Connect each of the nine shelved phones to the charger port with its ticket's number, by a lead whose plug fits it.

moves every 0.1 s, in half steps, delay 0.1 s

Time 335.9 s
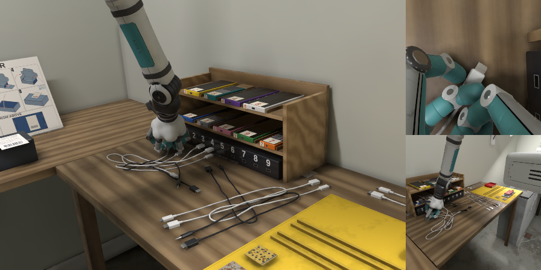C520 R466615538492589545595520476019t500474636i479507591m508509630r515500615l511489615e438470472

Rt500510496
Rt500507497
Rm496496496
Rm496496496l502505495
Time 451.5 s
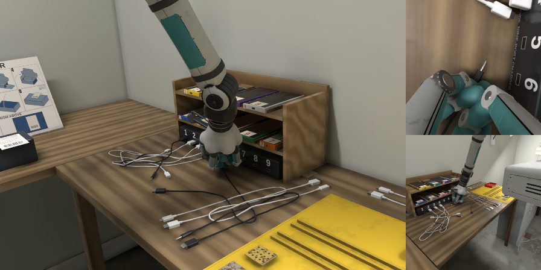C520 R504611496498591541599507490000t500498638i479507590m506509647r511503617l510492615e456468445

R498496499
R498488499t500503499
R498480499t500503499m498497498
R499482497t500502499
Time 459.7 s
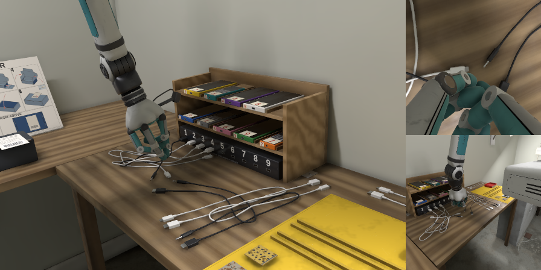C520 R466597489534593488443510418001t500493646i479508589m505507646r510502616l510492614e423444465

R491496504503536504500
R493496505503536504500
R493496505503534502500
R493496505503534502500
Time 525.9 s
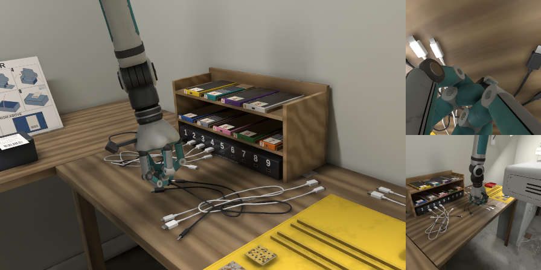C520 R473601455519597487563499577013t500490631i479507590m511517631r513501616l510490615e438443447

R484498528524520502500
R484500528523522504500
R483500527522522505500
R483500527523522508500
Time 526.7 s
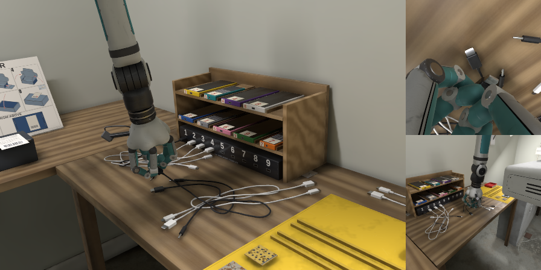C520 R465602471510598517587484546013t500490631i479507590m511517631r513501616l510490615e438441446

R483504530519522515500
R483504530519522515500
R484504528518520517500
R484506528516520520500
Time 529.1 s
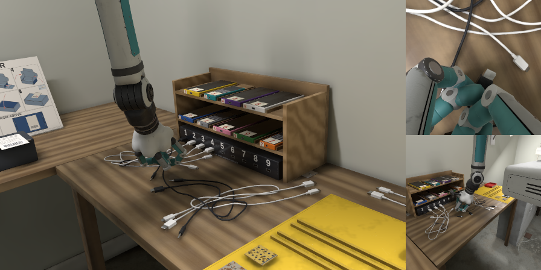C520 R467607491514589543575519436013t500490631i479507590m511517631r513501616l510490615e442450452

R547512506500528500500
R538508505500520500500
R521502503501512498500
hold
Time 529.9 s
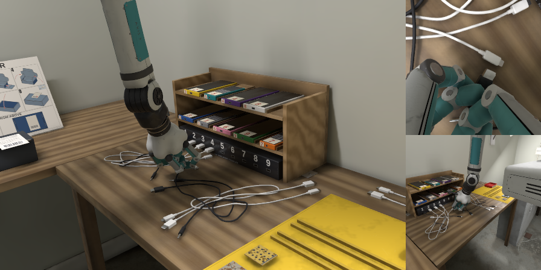C520 R477609493523589539561519423014t500490631i479507590m511517631r513501616l510490615e443454454

hold
R500498496
hold
hold
hold
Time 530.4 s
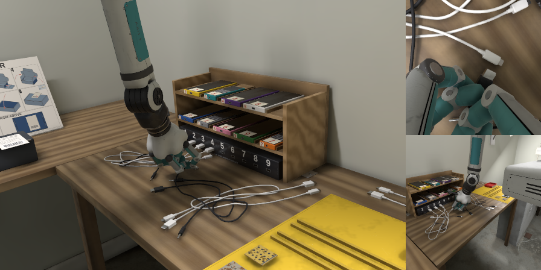C520 R477609493523589539561518423013t500490631i479507590m511517631r513501616l510490615e443454454

R507498508498496499500
R514500519497494496500
R522504531496492495500
R524506534494490494500
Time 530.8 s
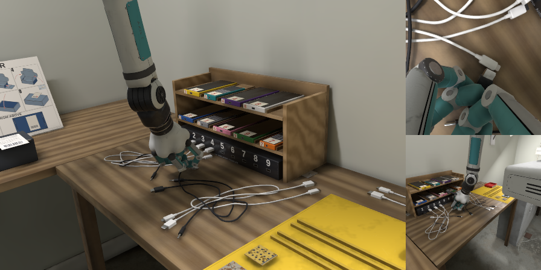C520 R479609495523589539563517424013t500490631i479507590m511517631r513501616l510490615e443455454

R519508524496492495500
R509510509
R502510501
R500506500501500498500
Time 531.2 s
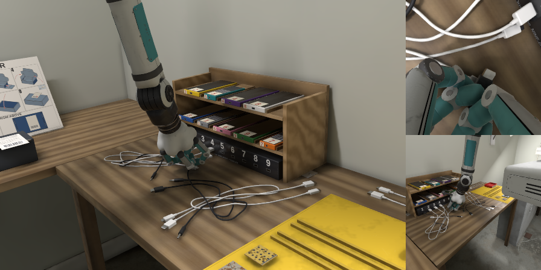C520 R483612501524590537567513427014t500490631i479507590m511517631r513501616l510490615e443459457

hold
R499500497
hold
hold
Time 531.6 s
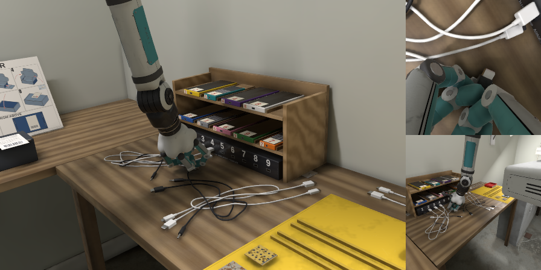C520 R483613501524589538567512427014t500490631i479507590m511517631r513501616l510490615e443459458

hold
hold
hold
hold
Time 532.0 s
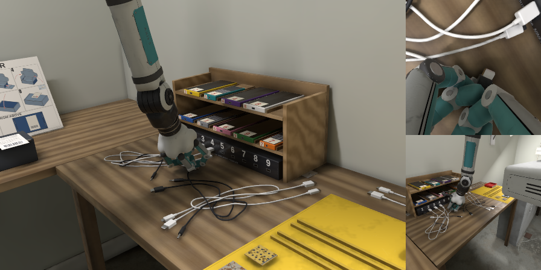C520 R483613501524589538567512427013t500490631i479507590m511518631r513501616l510490615e443460458

Rm498496498r500498499l501502499
hold
hold
Rm499498498
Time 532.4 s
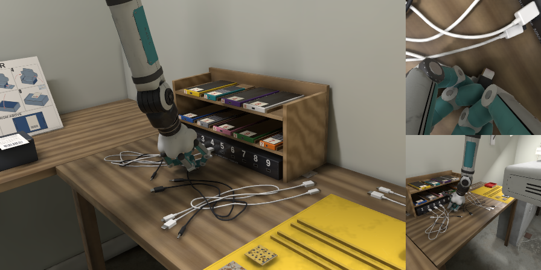C520 R483613501524589538567512427014t500490631i479507590m511517631r514501616l510490615e443459458

Rr500498498
hold
Rm499498499
hold
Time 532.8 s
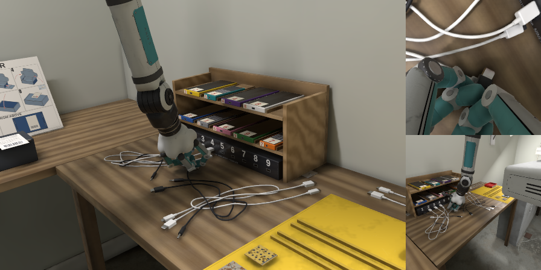C520 R483613501524589538567512427014t500490631i480507591m512517631r514502616l510490615e443460458

Rt500505495m499498499
hold
Rt500499501m500501500
Rt500499501m501501500r500498499
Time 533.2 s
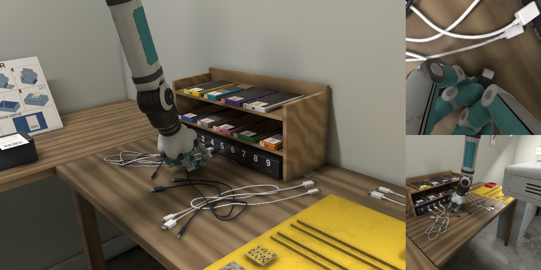C520 R483613501524589538567512427014t500490631i480507591m512518631r514502616l510490615e443460458

Rt500499500m502501501
Rt500499500
Rt500499500m501501501l501502499
Rm501501501
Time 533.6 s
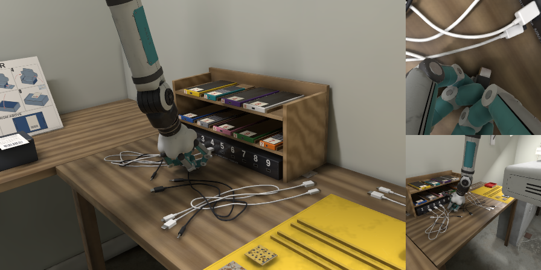C520 R483613501524589538567512427017t500488632i480507591m513519632r514502617l510489616e443460458

Rt500499500
Rt500499500l501502499
Rm500499500
Rt500499500
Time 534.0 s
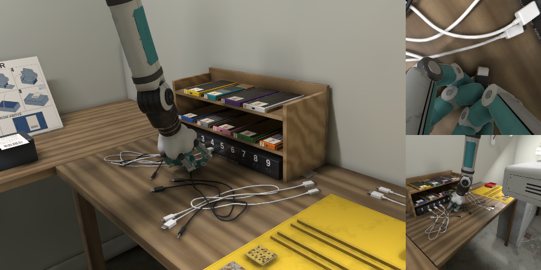C520 R483613501524589538567512427018t500487633i480507591m514519633r514502617l510489616e443460458

Rt500499500
Rm499500500
Rt500499500m499500500
R499496497t500485506m502503506r497486486l506513486
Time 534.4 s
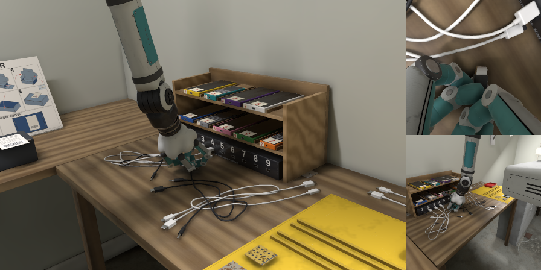C520 R483613501524589538567512427018t500486633i480507591m514518633r514502617l510489616e443460458

R499490497t500476508r497485484l506514484
R497484496t500477507m503503506r497485484l506514484
R494476490501502498500t500486503m503504505r497485483l506514484
R490474485504504497500t500493501m503505505
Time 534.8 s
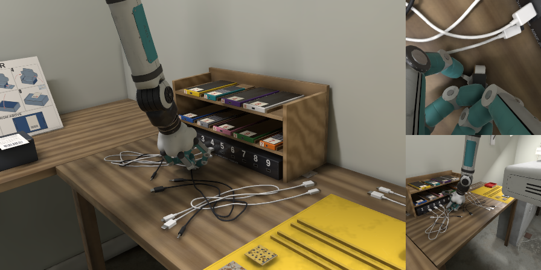C520 R482611500525589538567512427036t500463641i479507590m516522639r514501616l511490615e442457457

R484476475507508495500t500497501i501499503m503505505l506514484
R481482469508510493500m504505505
R484488471507508492500t500499501
R489492478506506494500t500498502
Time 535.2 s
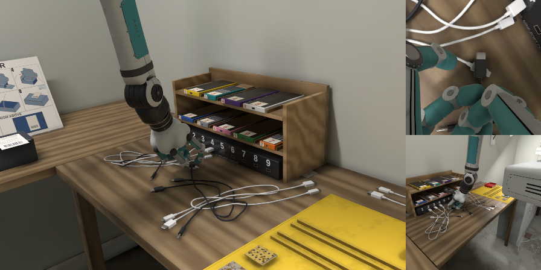C520 R479606495530586540563513424044t500458642i479507590m521528646r513501615l511490615e441453455

R493494487504504497500t500498502
Rt500497502
Rt500497502
Rt500497501
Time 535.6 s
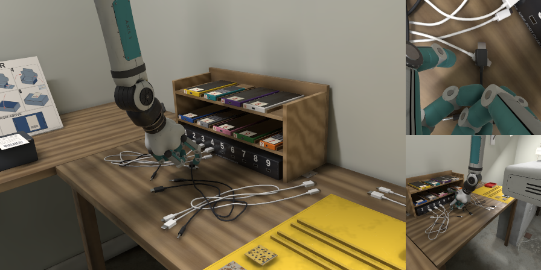C520 R478605493533585541562514423048t500454645i479507590m522529647r513501615l511490615e441452454

Rt500508501m494492500
Rt500521501m493491501
Rt500521500m493491500
Rt500514500m494492499
Rt500505500
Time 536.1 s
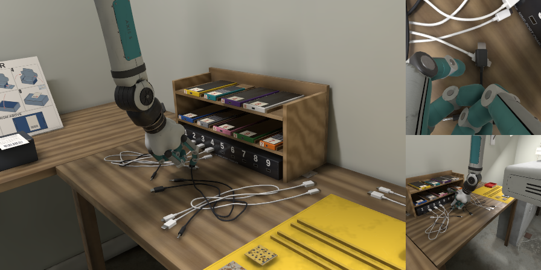C520 R478605493533585541562514423028t500473646i479507590m515521647r513501615l511490615e441452454

hold
Rt500501500
hold
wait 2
R501500498501494498500t500501499r499495496l502504496
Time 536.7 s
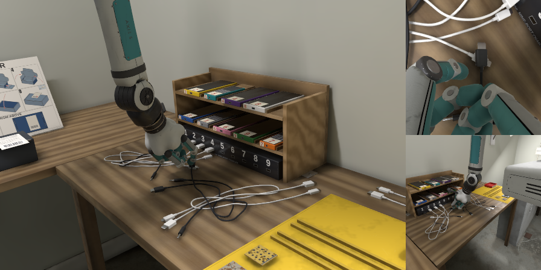C520 R478605493533585541562514423022t500477646i479507590m512517646r513501615l511490615e441452454

R504502500501486498500
R511504501501476498500
R512506502501470498500t500501499r499496496l502504496
R512506502502468497500
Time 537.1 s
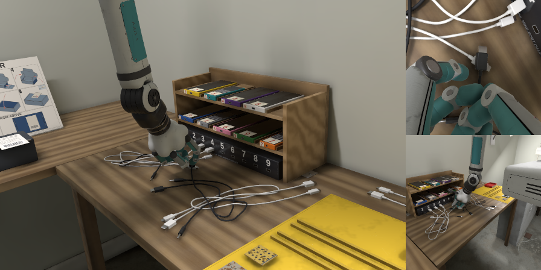C520 R480607494527584547574513434021t500478645i479507591m512517646r513501616l510490615e445454452

R512506502502468497500t500501499
R512506502502470497500t500501499
R512508502501472498500t500501499
R508510502501480498500t500501499
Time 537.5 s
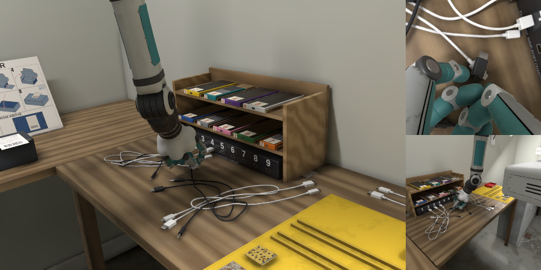C520 R482608496519583552586512451021t500479644i479507591m512517646r513501616l510490615e448457449

R503512502501490498500t500501499
R500510500
R500508500
hold
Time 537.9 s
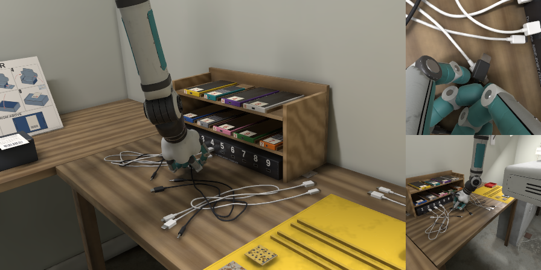C520 R483611496516583554590511457020t500480643i479507591m512517646r513501616l510490615e450460448

hold
hold
Rt500502502m498498500
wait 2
Rt500502501m499498500
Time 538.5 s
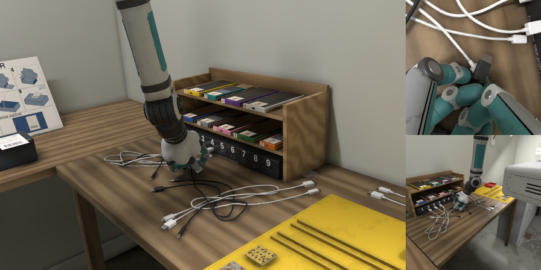C520 R483611496516583554590511457018t500482644i479507591m511516646r513501616l510490615e450461449

Rt500502501m499498500
Rt500502501m499498500
Rt500502501m499498500
Rt500502501m498498500
Rt500503500
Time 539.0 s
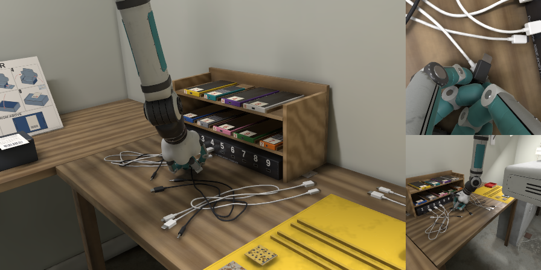C520 R483611496516583554590511457014t500484646i479507591m510513646r513501616l510490615e450461449

Rt500504499m498498500
Rt500506498
Rt500506498m499498500
Rt500506498m499498500
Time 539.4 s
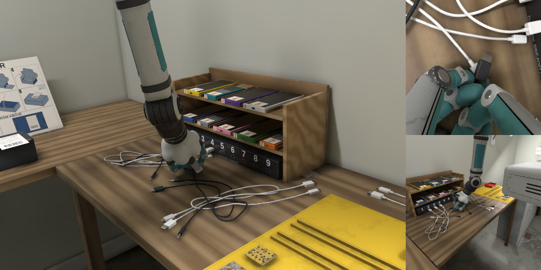C520 R483611496516583554590511457009t500490645i479507591m508511647r513501616l510490615e450461449

Rt500506498m499498500
Rt500507497m499497500
Rt500508496
Rl502504496
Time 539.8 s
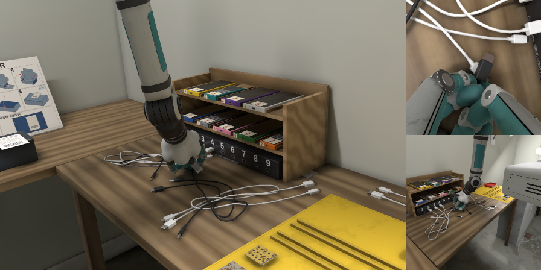C520 R483611496516583554590511457006t500493645i479507591m507510648r513502616l510490615e450461449

Rt500508495m499496498
R498498499
R498496499
R499488497l502504496
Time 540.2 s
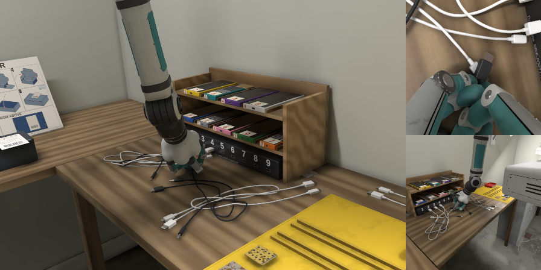C520 R483611497516583554590511457005t500494644i479507591m507510647r513502616l510491615e450461449

R499484497
R499488497
hold
hold
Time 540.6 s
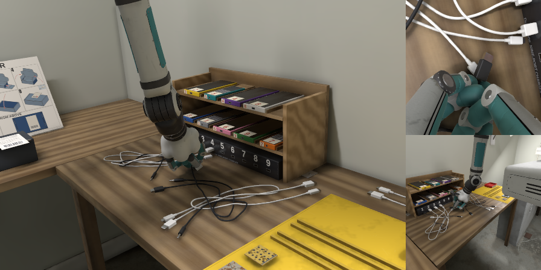C520 R483609496516583554590511457005t500494644i479507591m507510647r513502616l510491615e450459448

R506498497500506500500
R515498494501514498500
R520496493501524498500
R525496491500530496500
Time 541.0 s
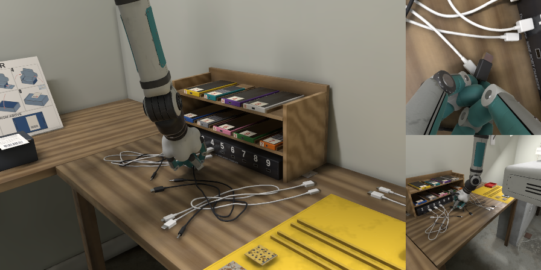C520 R485609496519583553587511452005t500494644i479507591m507510647r513502616l510491615e450459448

R530496491500532496500
R528498491500532496500
R528498491498532495500
R528498491497532496500
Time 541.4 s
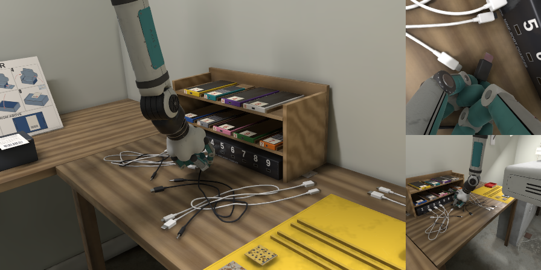C520 R492609494533582547574509433005t500494644i479507591m507510647r513502616l510491615e448459450

R530496491497532496500
R530498491498532495500
R530498491498532495500
R533498491497534496500
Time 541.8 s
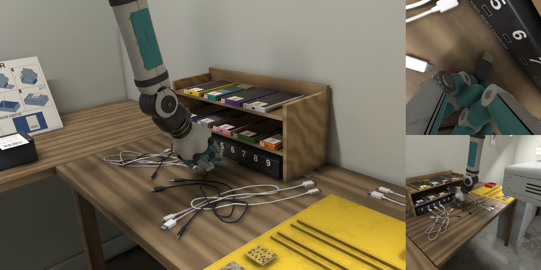C520 R499609493545582536556506417005t500494644i479507591m507510647r513502616l510491615e447460453

R533500493497534496500
R531502494497530496500
R526500494499524497500
R518500496499518497500
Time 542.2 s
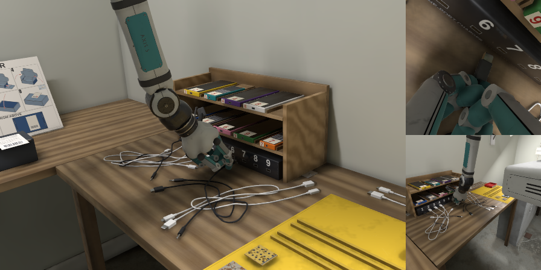C520 R506609491554581522534503406005t500494644i479507591m507510647r513502616l510491615e446462457

R506500497498510499500
R502498497
hold
hold
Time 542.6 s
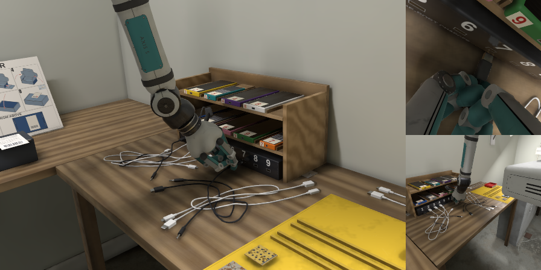C520 R509609491557581517526502404005t500494644i479507591m507510647r513502616l510491615e445463458

R501498498
R503500502
R503500502
R504500500
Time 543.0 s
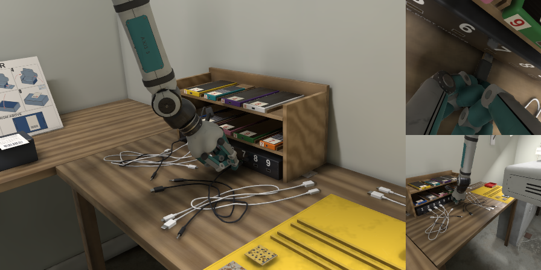C520 R509610491557581517526502404005t500494644i479507591m507510647r513502616l510491615e445464458

R504498500
R504498500
hold
R503498499
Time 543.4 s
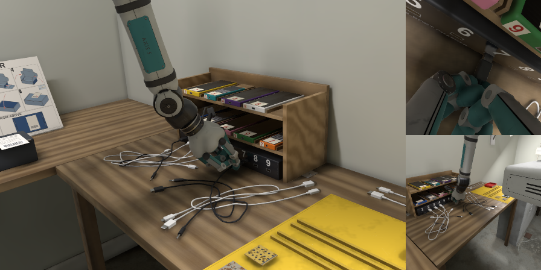C520 R510610492557581517526502404005t500494644i479507591m507510647r513502616l510491615e446464458

R503496502
R503496502
R503496502499500497500t500503498r499495496
R505498503496500495500t500504497
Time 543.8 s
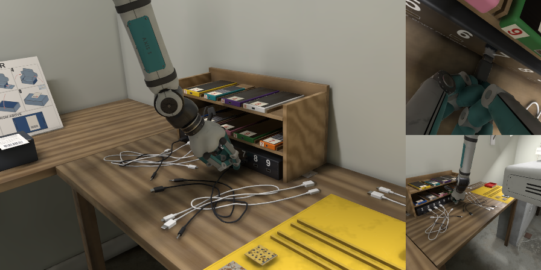C520 R511610492557581517526502404005t500494644i479507591m507510647r513502616l510491615e446464458

R504496505494500494500t500505497
R506494506496500495500t500507496
R509494505496500495500t500508495
R510494503496500495500
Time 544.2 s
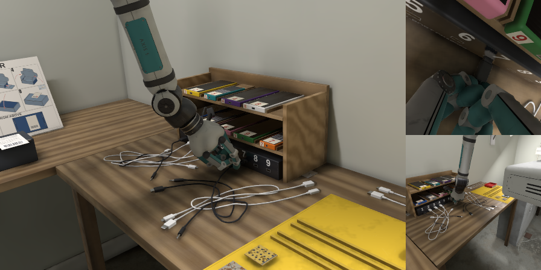C520 R511610493559580514526497404005t500495643i479507591m506510647r513502616l510491615e445465460

hold
R508498502
hold
hold
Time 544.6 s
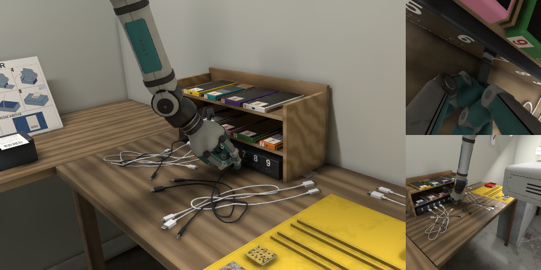C520 R511610493560579512526495404004t500497642i479507591m506512648r513503616l510491616e444466460

hold
hold
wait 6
R504494505499500497500t500499500r499493494l503506494
R503494506497500496500t500498500
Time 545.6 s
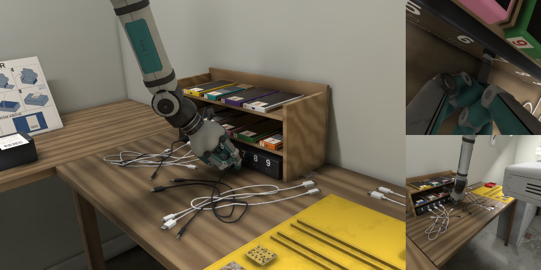C520 R512610493560579512526495404004t500497642i479507591m506512648r513503616l510491616e444466461

R505494507497500496500t500497501
R506496506t500499500
R508498507t500501498
R510500508t500504497
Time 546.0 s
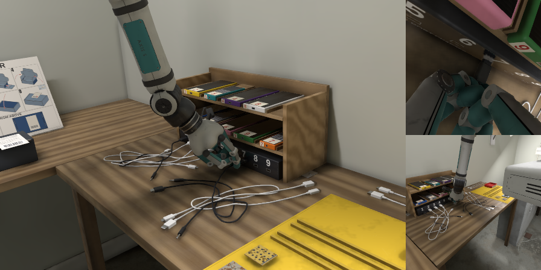C520 R511609494561578510526493404004t500496641i479507591m505511647r513503616l510491615e444466461

hold
R510496508
R510494508
R510492508
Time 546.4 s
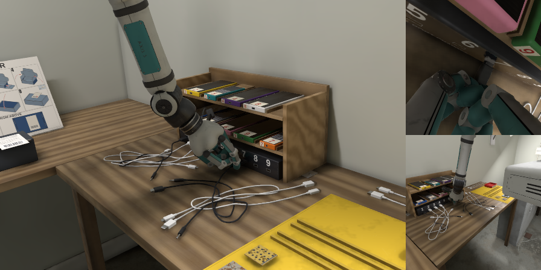C520 R511610494561579510526493404004t500497640i479507591m504513647r513503616l510491615e444467462

Rt500504497
R511494504t500505497
R511494504
Rt500506496
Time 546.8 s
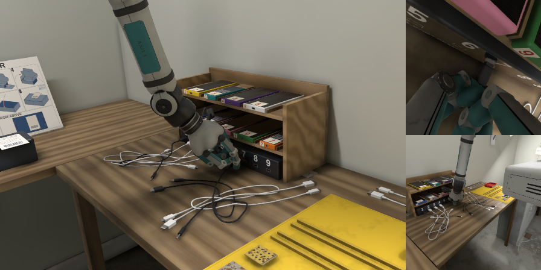C520 R511610494561579510526493404004t500497640i479507591m503513647r513503616l510491615e444467462

hold
hold
R513492505
R513490505
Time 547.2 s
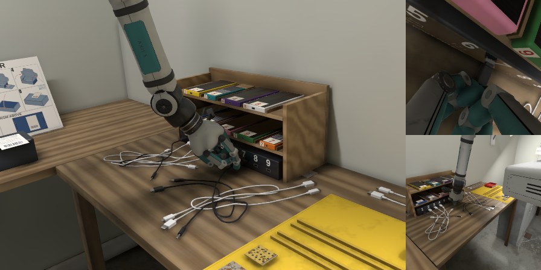C520 R511610494561579510526493404004t500497640i479507591m503513647r513503616l510491615e444467462

R514490503
R516492504
R514496503
R513498505500500496500
